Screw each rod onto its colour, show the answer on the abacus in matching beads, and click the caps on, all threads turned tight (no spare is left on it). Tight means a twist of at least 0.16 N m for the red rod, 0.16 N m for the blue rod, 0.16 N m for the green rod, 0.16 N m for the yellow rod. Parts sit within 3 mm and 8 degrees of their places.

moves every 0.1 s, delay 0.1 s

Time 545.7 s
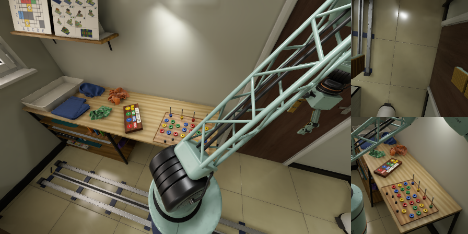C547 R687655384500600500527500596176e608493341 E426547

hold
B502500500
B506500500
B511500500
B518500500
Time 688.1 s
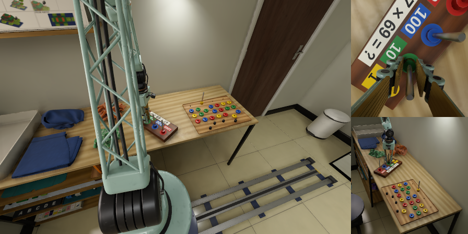C544 R446666417500600500477500403027e454473372 E392544

R501500500500543499500
R500500500500542500500
R500500500500542500500
R500500500500537500510
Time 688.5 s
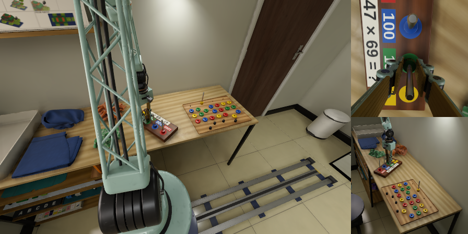C544 R446666417500600500424500435027e454473373 E392544

R500500500500522500508
hold
hold
hold
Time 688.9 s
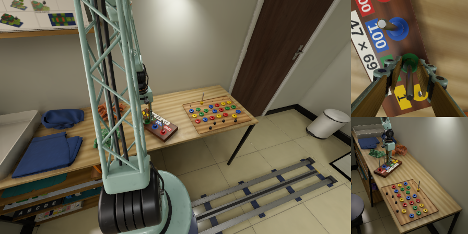C544 R446666417500600500409500458035e454473372 E392544

hold
R500500500500483500500
R500500500500466500500
R500500500500458500500
R500500500500457500500
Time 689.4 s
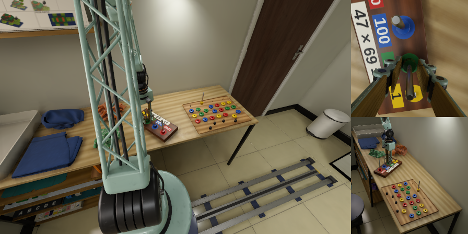C544 R446666417500600500422500438035e454473372 E392544

R500500500500457500500
R500500500500457500500
R500501500500458500500
R500501500500458500500
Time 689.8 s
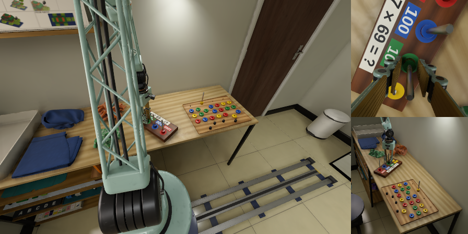C544 R446666417500600500474500403035e454473372 E392544

R500500500500458500500
R500499500500458500500
R500500500500458500500
R500500500500458500500
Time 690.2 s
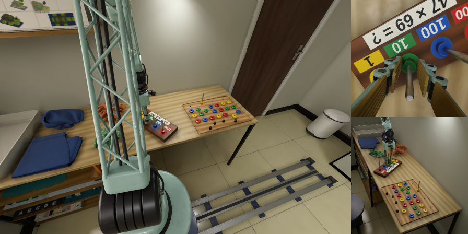C544 R446666417500600500535500406035e454473373 E392544

R500500500500458500500
R500500500500458500500
R500500500500458500500
R500500500500458500500
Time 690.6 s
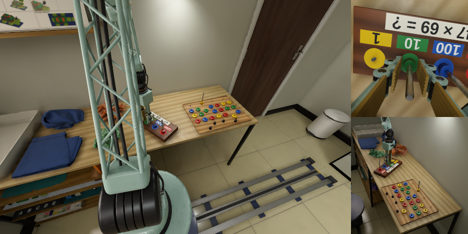C544 R446667417500600500583500444035e454473372 E392544

R500500500500457500500
R500500500500458500500
R500500500500458500500
R500500500500458500500
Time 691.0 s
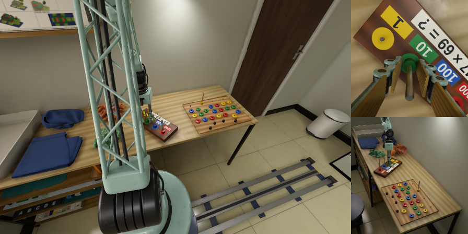C544 R446667417500600500600500503035e454473372 E392544

R500500500500458500500
R500500500500458500500
R500500500500458500500
R500500500500458500500
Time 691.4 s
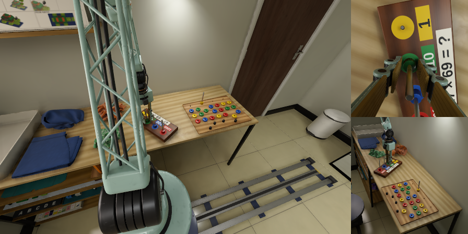C544 R446666417500600500579500561035e454473372 E392544

R500500500500458500500
R500500500500457500500
R500500500500458500500
R500500500500458500500
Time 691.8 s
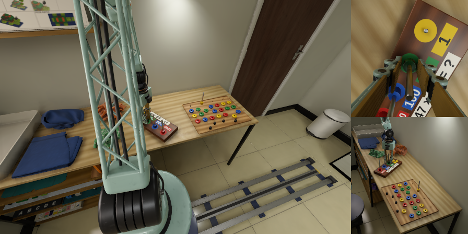C544 R446667417500600500529500596035e454473372 E392544

R500500500500458500500
R500500500500457500500
R500500500500457500500
R500500500500458500500
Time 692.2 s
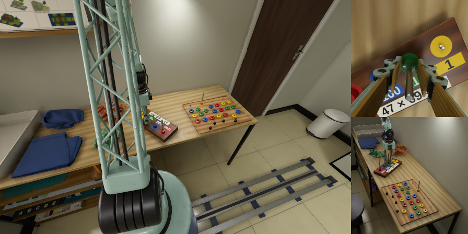C544 R446667417500600500468500595035e454473372 E392544

R500500500500458500500
R500500500500458500500
R500500500500459500500
R500500500500463500500
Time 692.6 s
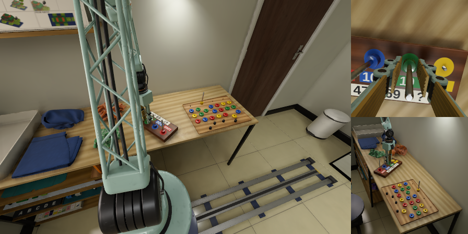C544 R446667417500600500418500558035e454473372 E392544

R501500500500468500484
R500500500500477500500
R500500500500486500500
R500500500500494500500
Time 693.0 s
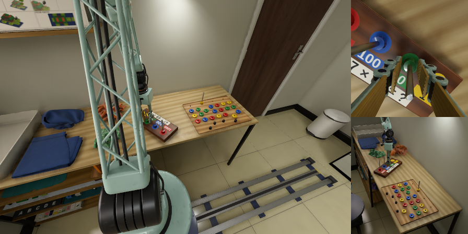C544 R446667417500600500401500515033e454473372 E392544

R500500500500498500500
hold
hold
R500500500500500500504
